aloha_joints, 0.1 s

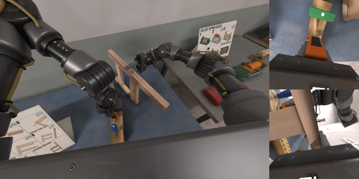R joints 71 26 -80 73 -44 68 131, 512 -27 274, -50 87 0, 0 0 100, 36. L joints 106 2 -112 138 -64 -5 42, 315 77 162, 2 0 -100, 0 -100 0, 42. Torso joints 733. Base. Camera 120 -10 657, 56 -8 -83, -14 -99 0
[1.850, 0.034, -1.954, 2.407, -1.121, -0.090, 0.729, 0.38, 1.246, 0.457, -1.395, 1.268, -0.762, 1.190, 2.280, 0.32, 0.733, 0.000, 0.000, 0.000]

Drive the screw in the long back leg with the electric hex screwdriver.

[1.851, 0.034, -1.954, 2.405, -1.122, -0.086, 0.727, 0.29, 1.243, 0.455, -1.395, 1.263, -0.764, 1.192, 2.285, 0.23, 0.733, 0.000, 0.000, 0.000]
